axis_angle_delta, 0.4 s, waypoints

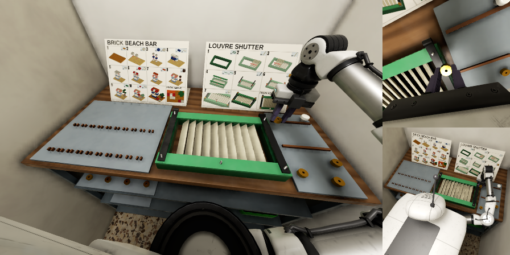R 675 -219 917, 0 0 -100, -4 -100 0, 25. Base. Camera 249 18 1240, 68 16 -72, 22 -97 0

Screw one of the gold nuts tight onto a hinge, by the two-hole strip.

position: -0.2 2.3 -0.4; rotation: 0.03 0.00 1.00 6.6; gripper: 1.6
base: 0.0 0.0 0.0
